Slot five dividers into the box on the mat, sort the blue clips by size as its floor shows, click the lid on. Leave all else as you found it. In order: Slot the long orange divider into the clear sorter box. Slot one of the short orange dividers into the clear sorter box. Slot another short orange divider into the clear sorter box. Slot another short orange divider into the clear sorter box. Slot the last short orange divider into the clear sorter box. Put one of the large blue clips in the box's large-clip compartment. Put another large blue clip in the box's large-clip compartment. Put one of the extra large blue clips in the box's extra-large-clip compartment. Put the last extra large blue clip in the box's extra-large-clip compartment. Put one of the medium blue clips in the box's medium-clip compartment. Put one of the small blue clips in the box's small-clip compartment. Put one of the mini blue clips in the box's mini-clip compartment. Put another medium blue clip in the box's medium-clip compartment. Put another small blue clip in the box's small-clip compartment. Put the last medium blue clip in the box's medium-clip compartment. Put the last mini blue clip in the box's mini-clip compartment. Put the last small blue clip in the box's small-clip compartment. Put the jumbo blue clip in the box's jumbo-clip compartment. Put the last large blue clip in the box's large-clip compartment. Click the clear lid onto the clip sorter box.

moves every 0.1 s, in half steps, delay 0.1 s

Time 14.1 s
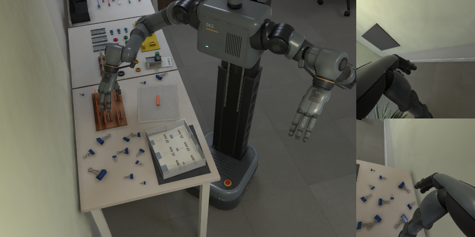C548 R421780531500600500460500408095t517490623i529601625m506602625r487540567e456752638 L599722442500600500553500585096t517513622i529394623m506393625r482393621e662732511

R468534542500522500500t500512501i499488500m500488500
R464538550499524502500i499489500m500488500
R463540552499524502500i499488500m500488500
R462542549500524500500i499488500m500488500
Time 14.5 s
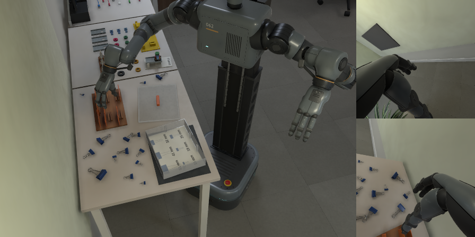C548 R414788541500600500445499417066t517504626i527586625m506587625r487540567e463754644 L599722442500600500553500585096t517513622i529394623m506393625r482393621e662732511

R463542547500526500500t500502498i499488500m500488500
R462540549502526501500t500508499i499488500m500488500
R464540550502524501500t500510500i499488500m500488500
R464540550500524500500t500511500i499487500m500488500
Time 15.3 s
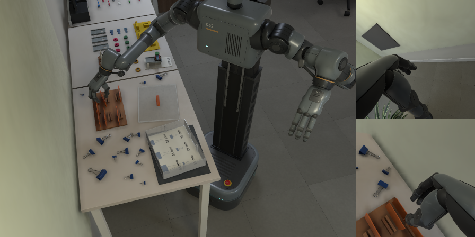C548 R398805561500600500419500441028t517520624i525564625m506565625r487540567e472760647 L599722442500600500553500585096t517513622i529394623m506393625r482393621e662732511

R465540548500524500500t500505499i500496499m500496499r500500499
R465542548500526500500t500501500i500499500m500499500r500499500
R463540547502526501500t500501500r500499500
R467536544502522501500t500510498i500497499m500497499r500500499
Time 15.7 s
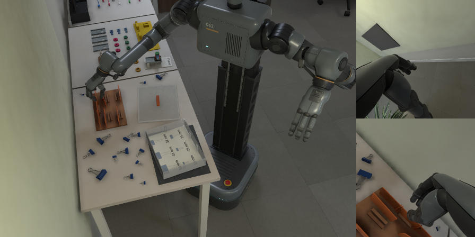C548 R389815573500600500409500460018t517527624i525562625m506562625r487540567e476764645 L599722442500600500553500585096t517513622i529394623m506393625r482393621e662732511

R473530536499518502500t500502500i500501500m500501500r500501500
R482520525499512502500t500501500
R492508512r500500501
hold
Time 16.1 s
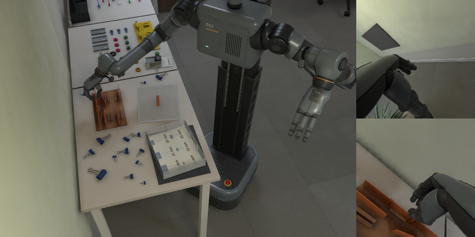C548 R385819578500600500405499468015t517531623i525562625m506562624r487541567e477765644 L599722442500600500553500585096t517513622i529394623m506393625r482393621e662732511

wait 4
R500500500
hold
hold
R499516497
R498532495
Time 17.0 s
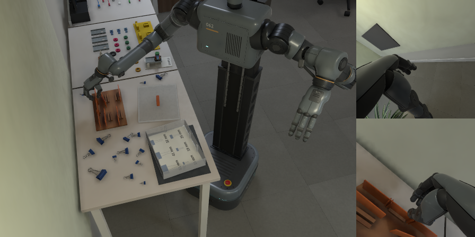C548 R385819578499600500405499468015t517531623i525563625m506563625r487540567e477765644 L599722442500600500553500585096t517513622i529394623m506393625r482393621e662732511

R500542496
R499542497501500498500
R501538498
R501530498
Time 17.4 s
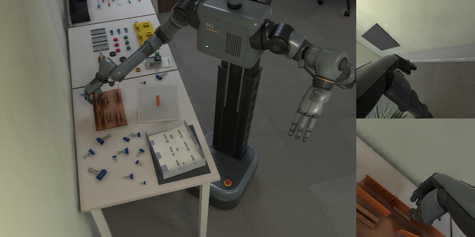C548 R384827577500600500405500468015t517531623i525563625m506563625r487540567e478767641 L599722442500600500553500585096t517513622i529394623m506393625r482393621e662732511

R500526500
R500524500
R500514500
hold
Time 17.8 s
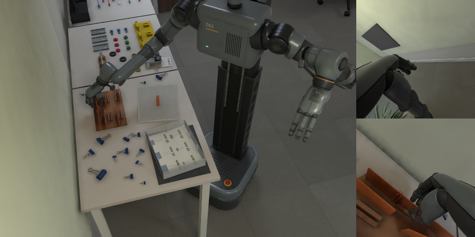C548 R384834577500600500405500468015t517531623i525563625m506563625r487540567e478769639 L599722442500600500553500585096t517513622i529394623m506393625r482393621e662732511

R500500500
hold
Rt500503500i500497500m500497500
Rt500505500i500495500m500495500
Ri499494500m500495500
Rt500504500i499494500m500495500
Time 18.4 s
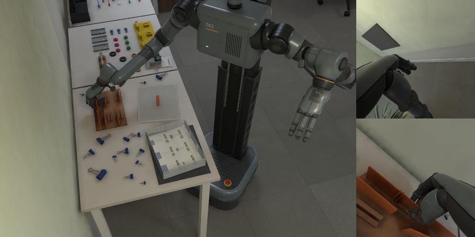C548 R384834577500600500405500468011t517533623i525560625m506560625r487540567e478769639 L599722442500600500553500585096t517513622i529394623m506393625r482393621e662732511

Rt500504500i499494500m500495500
Rt500504500i499494500m500495500
R500496500t500504500m500495500
R500486500t501509497i500494497m500496498r500500499
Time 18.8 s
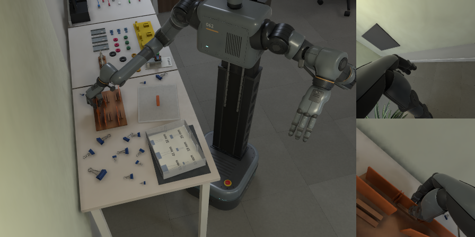C548 R384834577500600500405500468001t517537624i524554626m506554625r487540567e478769639 L599722442500600500553500585096t517513622i529394623m506393625r482393621e662732511

R500470500t502520492i499489495m500493495r500500497e495488515
R502450501t504528487i499486493m500489493
R508438497r500500497
R529444480499500502500i499484493m500488493r500500497
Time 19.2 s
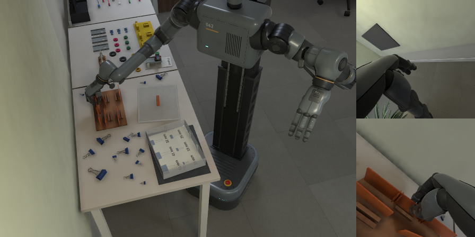C548 R385826577500600500405500468000t517539623i524553625m506553624r487540564e477766642 L599722442500600500553500585096t517513622i529394623m506393625r482393621e662732511

R555460461499498502500r500500497
R579478448r500500497
R589488439497496501500
R595496436497496501500i499483493m500488494r500500497e537518495
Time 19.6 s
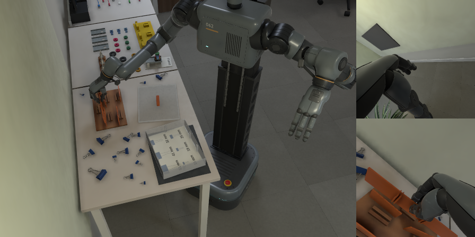C548 R395819570499600500406499467000t517540623i524553625m506553624r487540561e482768643 L599722442501600500553500585096t517513622i529394623m506393625r482393621e662732511

R596498434499496502500
R598500435500496500500
R598502435498496499500r500501498
R599502433497496501500
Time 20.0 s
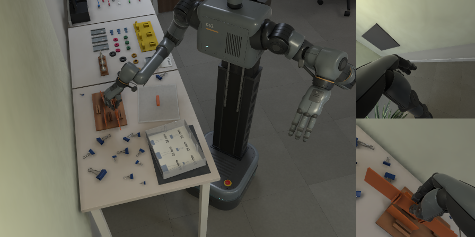C548 R419818554498600498407497464000t517539623i524553625m506553624r487540558e493774640 L599722442501600500553500585096t517513622i529394623m506393625r482393621e662732511

R599500433497496501500e533518475
R598500435499496502500r500502499e529516476
R598500435499496502500e529516469
R598500435498496499500e531518466
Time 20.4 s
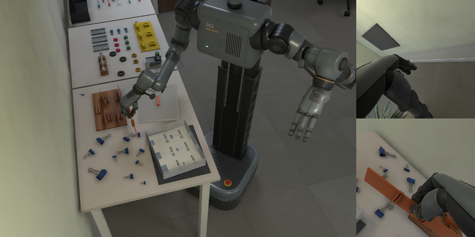C548 R438818542496600497408496462000t517539623i524553625m506553624r487542557e499777636 L599722442500600500553500585096t517513622i529394623m506393625r482393621e662732511

R599500433498494499500e530518463
R599500433e529516460
R599498433497496501500e507512459
R598500435497496501500e491512461
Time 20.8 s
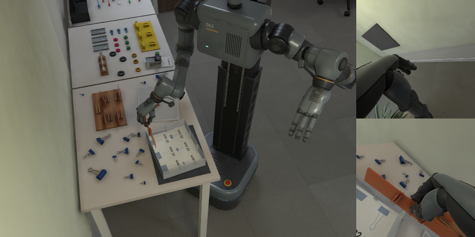C548 R459818528496600496409495459000t517539623i524553625m506553624r486543556e505780627 L599722442500600500553500585096t517513622i529394623m506393625r482393621e662732511

R595500436497496501500e477512454
R589500439497496501500e481510450
R579500448e479508449
R561498462498498499500e484504458
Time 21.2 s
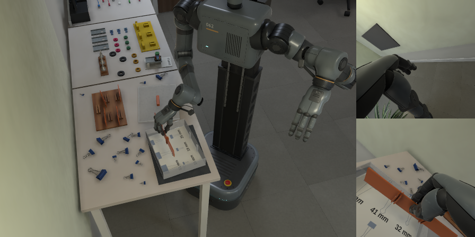C548 R482818513494600494410492457000t517539623i524553625m506553624r486543556e501783615 L599722442500600500553500585096t517513622i529394623m506393625r482393621e662732511

R539498476e486502472
R518500489501498498500e491500485
hold
hold
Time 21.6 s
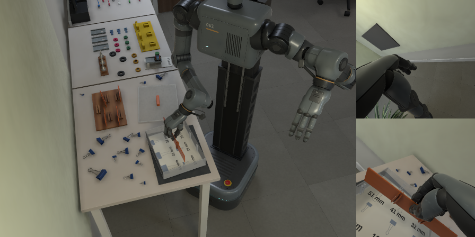C548 R490818508494600494410492456000t517539623i524553625m506553624r486543556e499783610 L599722442500600500553500585096t517513622i529394623m506393625r482393621e662732511

hold
R501506498496502498500e494500499
R502512496496506500500e490500498
R502514496e493500497
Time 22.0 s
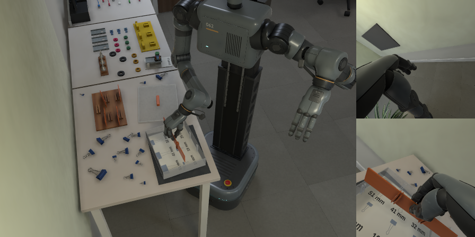C548 R490819508495600493410492457000t517539623i524553625m506553624r486543556e498783610 L599722442500600500553500585096t517513622i529394623m506393625r482393621e662732511

R501512498498502499500
R499510502
R498510504
R499512502
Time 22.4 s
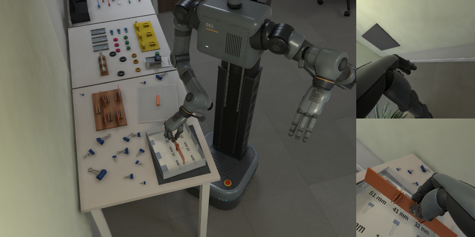C548 R490822508495600492409492459000t517539623i524553625m506553624r486543556e498783611 L599722442500600500553500585096t517513622i529394623m506393625r482393621e662732511

R500514500502500501500
R501516498505500502500e492500490
R501516498505500502500e484500486
R501514498e488500492
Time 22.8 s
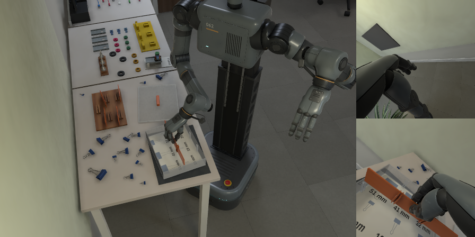C548 R490824508494600493409492459000t517539623i524553625m506552624r486543556e497783610 L599722442500600499553500585096t517513622i529394623m506393625r482393621e662732511

hold
hold
hold
R501520498504500502500
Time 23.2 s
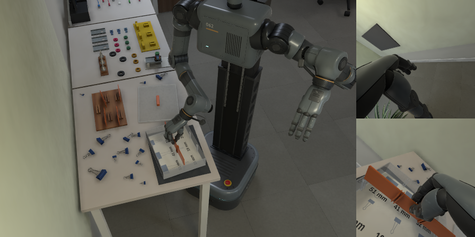C548 R490825508493600494409492459000t517539623i524553625m506553624r486543556e496783609 L599722442500600499553500585096t517513622i529394623m506393625r482393621e662732511

R501536498505500502500
R501546498
R501550498
R500546500
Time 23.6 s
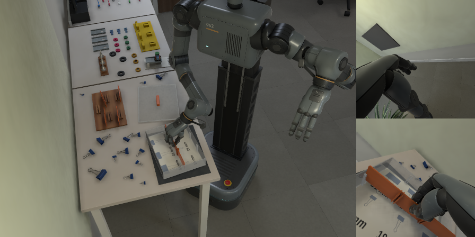C548 R490833508492600496409491459000t517539623i524553625m506553624r486543556e496783608 L600722442500600499553500585096t517513622i529394623m506393625r482393621e662732511

R500536500
hold
R500516500
R500510500
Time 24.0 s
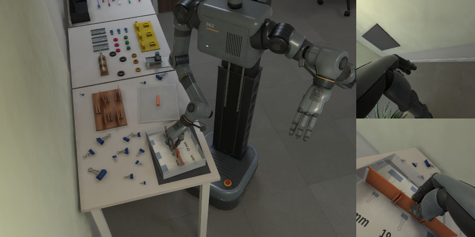C548 R490835507492600496409491459000t517539623i524553625m506552624r486543556e497783607 L600722443500600499553500585096t517513622i529394623m506393625r482393621e662732511

R500502500
R500502500
hold
hold
